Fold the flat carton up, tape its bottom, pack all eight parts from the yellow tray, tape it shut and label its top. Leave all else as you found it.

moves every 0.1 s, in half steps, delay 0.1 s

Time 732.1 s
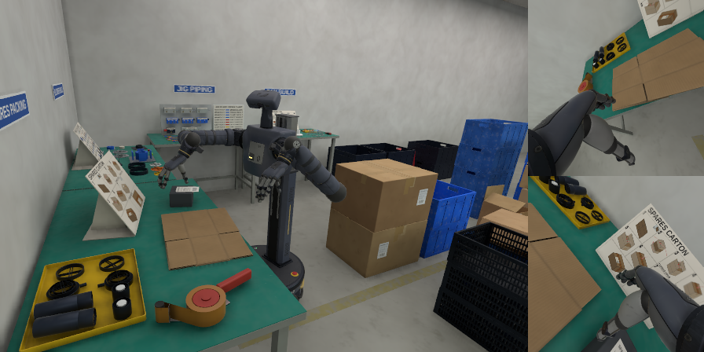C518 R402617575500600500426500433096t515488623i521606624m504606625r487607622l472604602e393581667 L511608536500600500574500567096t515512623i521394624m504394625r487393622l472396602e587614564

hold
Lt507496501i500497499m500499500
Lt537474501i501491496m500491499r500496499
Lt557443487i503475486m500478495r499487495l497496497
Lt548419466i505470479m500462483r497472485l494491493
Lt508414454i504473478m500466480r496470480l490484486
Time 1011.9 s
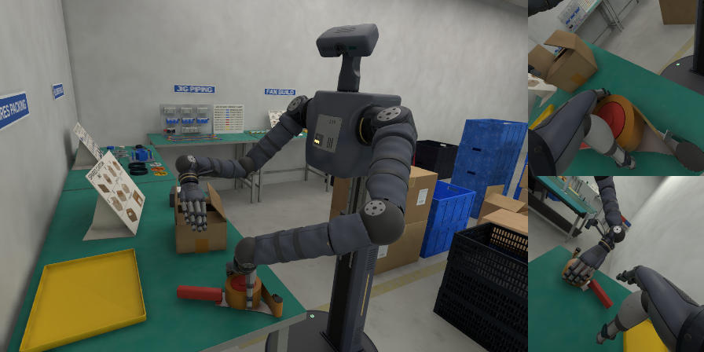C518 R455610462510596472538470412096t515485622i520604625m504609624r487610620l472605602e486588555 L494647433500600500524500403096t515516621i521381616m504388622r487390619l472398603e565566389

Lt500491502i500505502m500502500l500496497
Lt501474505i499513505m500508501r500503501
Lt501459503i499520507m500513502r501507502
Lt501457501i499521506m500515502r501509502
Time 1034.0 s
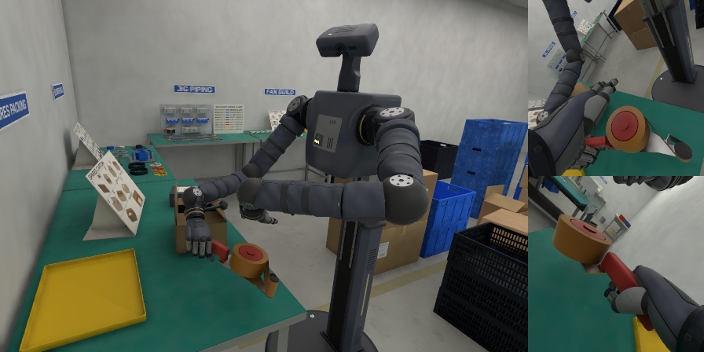C518 R460631445502594466541469414000t537562603i520538575m505537573r490538558l478537555e492592544 L500608437490599506487505401030t558397574i526357597m504347602r482355598l461381590e569549380

R467436605502492517500 L489480524493486507500
R469434604504492518500 L489482521493486507500
R470434600504490518500 L490486518494486508500
R470432597504490518500 L487486518495484510500
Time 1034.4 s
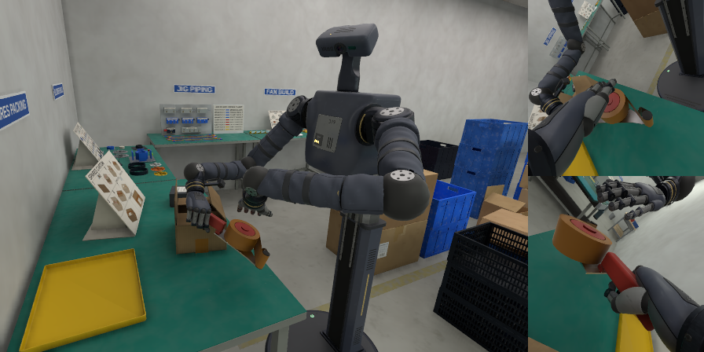C518 R453618468488594468551478417000t537562604i520538575m505537573r490538558l478537555e488590563 L497604442485599499498498400029t556396574i526357597m504347602r482355597l461380588e569547380

R473432597505490520500 L484486518498484510500
R476430597505490520500 L484488521498484510500
R477430596505490520500 L482490522498484510500e494494500
R479430594505492520500 L482490522501484510500e490490501
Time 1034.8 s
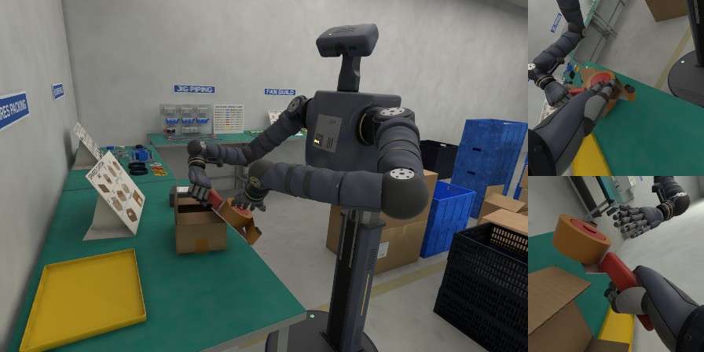C518 R446603489473591469560491421000t537562603i520538575m505537573r490538558l478537555e485582581 L493602446478597494511497401029t556396574i526357597m504347602r482355597l461380588e568546380

R480428593506492521500 L480492519501482510500e491498503
R482428591509490521500 L478494521501482510500
R485430592509490521500 L477496522503482509500
R486430590506490521500 L475496523504480510500
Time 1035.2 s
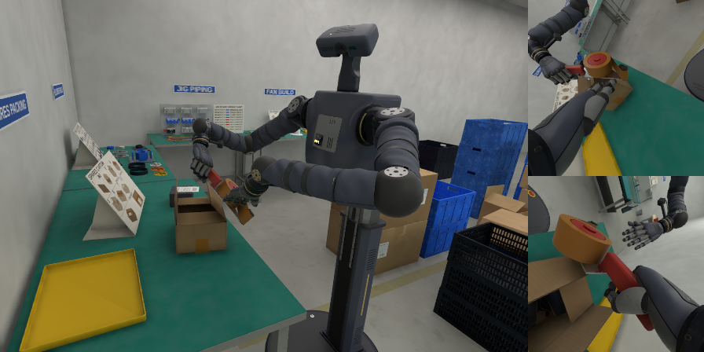C518 R441588510458586471566507425000t537562603i520538575m505537573r490538558l478537555e485572597 L488600450472596492525499403029t556396574i526357597m504347602r482355597l461380588e566546380

R488432589508490523500 L475498523504478510500
R489434585511490523500t497511493 L472500526505478511500
R492434582511490523500 L472502529507476510500
R493438580509490524500 L468502530507474510500
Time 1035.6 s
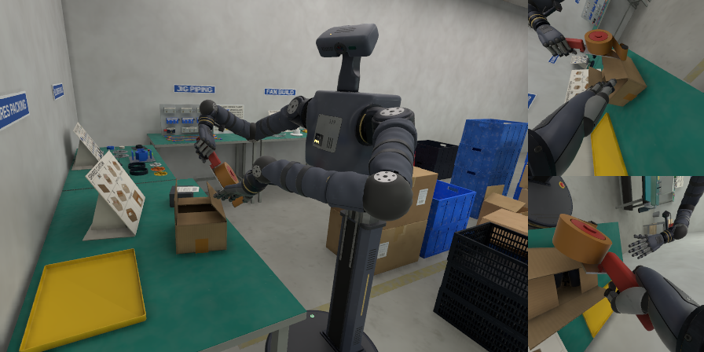C518 R438573529444578472568525431000t537562603i520538575m505537573r490538558l478537555e490559612 L481600456467594490541505409029t556396574i526357597m504347602r482355597l461380588e563549382

R493442580512490524500 L466504534510472510500
R494446578512490524500e532476531 L463508540512470510500
R494450572513488526500t497511494 L459510544514468512500
R491458566515488527500 L453514550517462512500
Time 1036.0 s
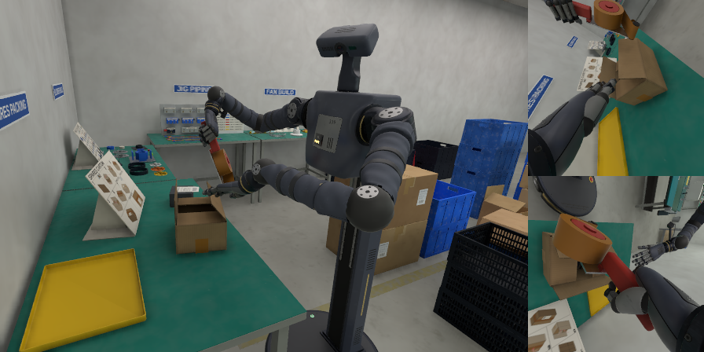C518 R436560547430566472566544440000t537562603i520538575m505537573r490538558l478537555e498549623 L473601464463592490559515421029t556396574i526357597m504347602r482355597l461380588e558558388

R488466561515488527500 L447518558518458510500
R483478552518488527500 L443522568522454509500e468588594
R476492539518488527500 L440524579525448509500e467588616
R470508520516488523500 L438526586527446508500
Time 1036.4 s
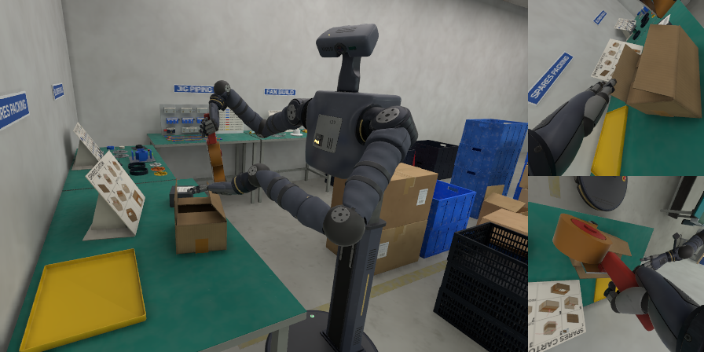C518 R432553559420552471559565452000t538562603i520538575m506537573r490538558l478537555e502556623 L461605478460591491580531449029t556396574i526357597m504347602r482355597l461380588e551576404

R466526502516490517500 L437526590527444505500
R458538482514492515500 L437526590530444502500e464542655
R453548465514492512500 L439526593530444502500e445498634
R463542466511494506500 L453518572521458502500e448476593
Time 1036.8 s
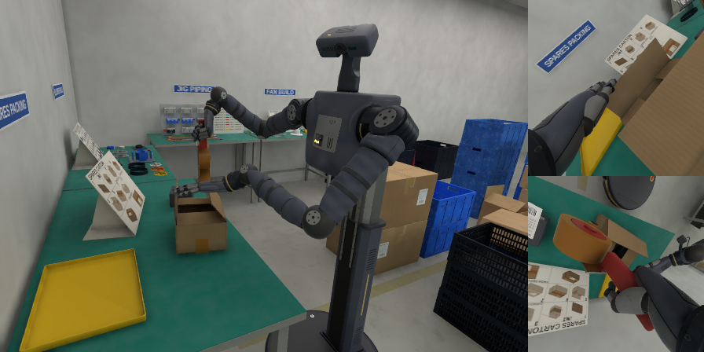C518 R423560558415543469552577464000t538562603i520538575m506537573r490538558l478537555e502556623 L447611498461592495592539495029t556396574i526357597m504347602r482355597l461380588e544590436

R483520485 L478506532510480502500e473482542
R500500494503498500500 L498502504
R507494496
hold
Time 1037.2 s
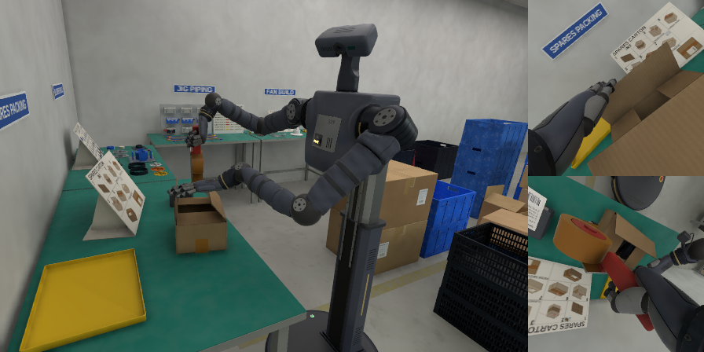C518 R419564554415542468551580468000t538562603i520538575m506537573r490538558l478537555e500553623 L442613505461592496591539511029t556396574i526357597m504347602r482355597l461380588e537587449

hold
R499500501503502497500
L497502500
hold
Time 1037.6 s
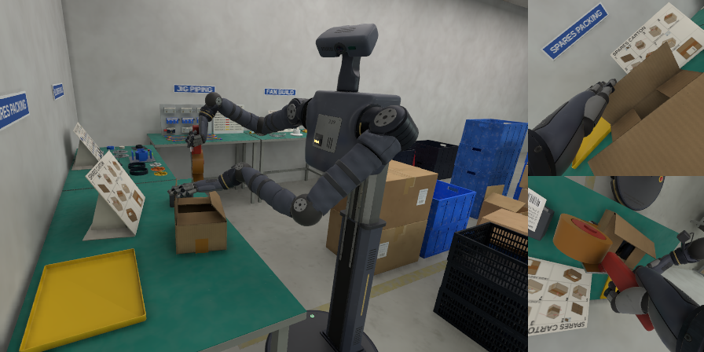C518 R419564554415542469552579468000t538562603i520538575m506537573r490538558l478537555e500553623 L442613505461592496591540510029t556396574i526357597m504347602r482355597l461380588e537587448

hold
hold
R503498500
R503498500 L503502500500500497500
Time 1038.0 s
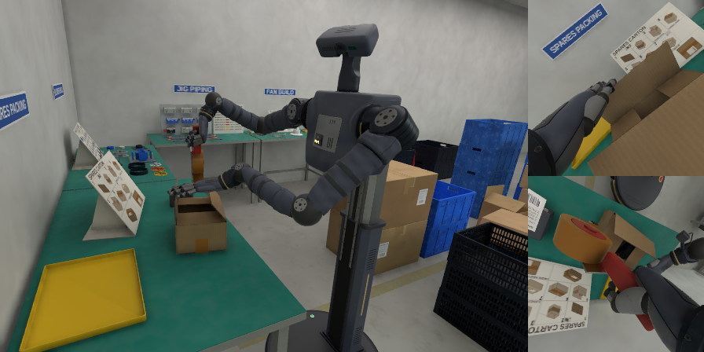C518 R419564554415543469551579468000t538562603i520538575m506537573r490538558l478537555e500552623 L442613505461592496591539510029t556396574i526357597m504347602r482355597l461380588e537587449

L517516503500500492500e493492490
L535530508502500484500e486484480
L551524510502500479500i500500501e484480474
L563520512502500473500i501501502m501500500e482478475
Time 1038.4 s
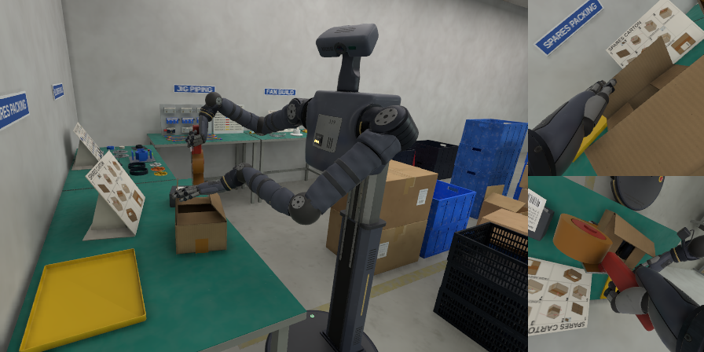C518 R419564554415543469551579468000t538562603i520538575m506537573r490538558l478537555e500552623 L447616507467594497594533511032t556396574i526353592m504345600r482352594l461380588e535585446

L563528512504500469500i501505506m501501502e481476480
Rm501504478 L558536512504500466500i501506508e488484490
L549542508502500465500i501507508e493492498
L534548504501500472500i501509512m500505506e497498503
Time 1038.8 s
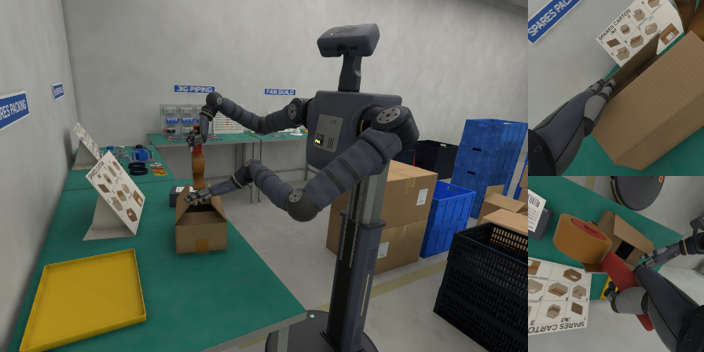C518 R420564554415542469551580468000t538562603i520538575m505537573r490538558l478537555e500552623 L460619510482598499598518511034t556396574i527351589m504343597r482351592l461380588e532581442

L504546499499500496500i500508509m500505507r500505507
L492550497495500521500i500507509r500505506
L482554492493500534500i500507508m500502503l499497496
L475556488495504532500t503503503i499506507m500505505r501505505e537538504
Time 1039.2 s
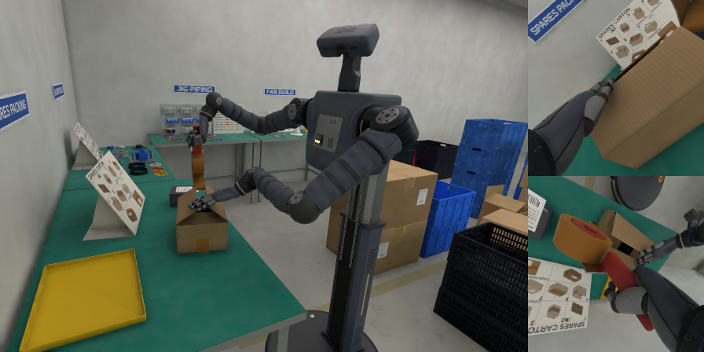C518 R420564554415542469551580468000t538562603i520538575m505537573r490538558l478537555e500552623 L460625510472596497595528512027t553394571i528356597m505347603r482356599l461380589e533582442

L485554478498514518500t503503504i499506506m500505505r500503503l499497495e536530480
L502554470500524500500t504504504i499504504m500504503r500502502l499497495e525510454
L507548466500528494500t501501501i499504504m499500499r500501501l499499497
L511542465502526496500t499500500i499503503m500497497l498500498
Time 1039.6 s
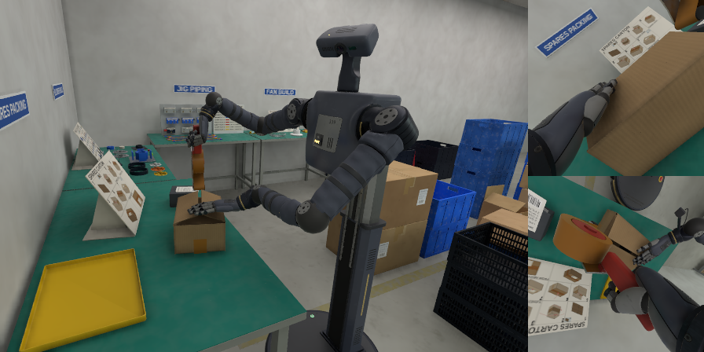C518 R419564555415543469551579468000t538562603i520538575m505537573r490538558l478537555e500552623 L458633507457590499590543500028t557397575i528358599m505351606r483359601l461377585e540587438

Ri501506477 L512540464502526496500t499499499i498503503m499497497r500500499l499500497
L512540466502524496500i497504504m499498497r500500499l500500499
Ri501507477 L508532476t499500501m499498498r499500500
L505520487500504494500m500499499r499502502
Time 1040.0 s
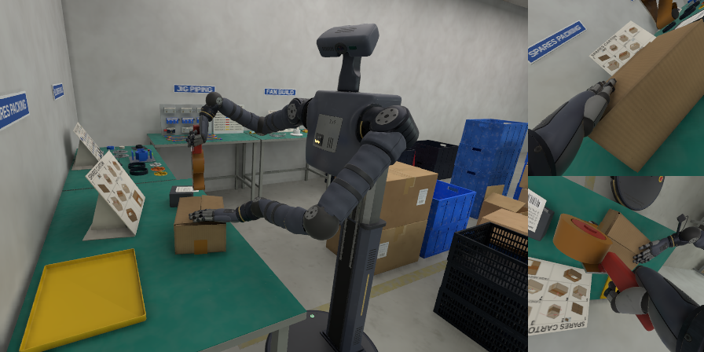C518 R420564555415542469551579468000t538562603i520538575m505537573r490538558l478537555e500552623 L460638501457590507588544483029t556396573i527356596m504346601r484356597l460377584e543586427

Li498505505r499502503
Lm500501501r499502502
Lt499501503
R501502499 L503514492i498505506r499501501
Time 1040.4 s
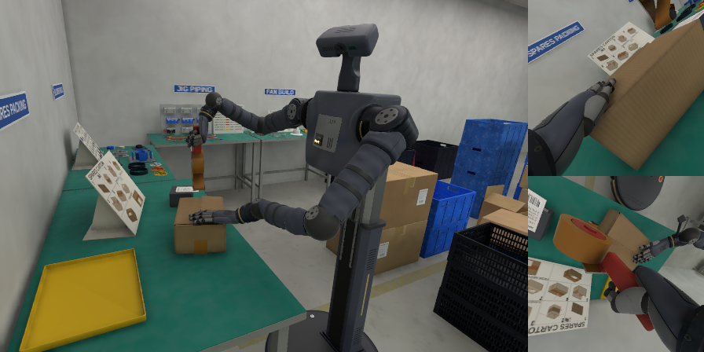C518 R420564555415543469551579468000t538562603i520538575m505537573r490538558l478537555e500552623 L460639501457590508588543483029t556395573i527357597m504346601r483355597l460378585e543586426

R506524503499502499500i501506477 L503520492i498504505r499502502
R511548506494506497500 L503526492t500502503i499505505r499502503
R514560506494508497500 L503528492m501501502r499502503
R511558503494508497500 L503532492t500502504m501502502
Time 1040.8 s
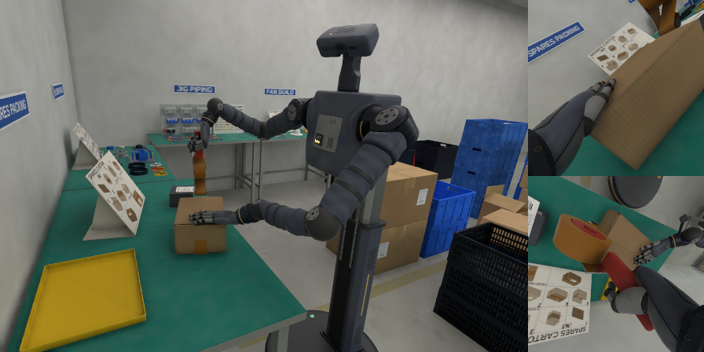C518 R421571556414542470551578463000t538562603i520538575m505537573r490538558l478537555e503558622 L460639501457590508588544483030t555395573i526356596m504345600r482354596l460378585e544586426

R510550490497506497500 L503532492i499506507m501502502
R508538479497504497500 Lm500501501r499502503
R502522476494504497500 Lt501502503m501503503r500503504
R501508480492504497500i502506477 Lm501503504
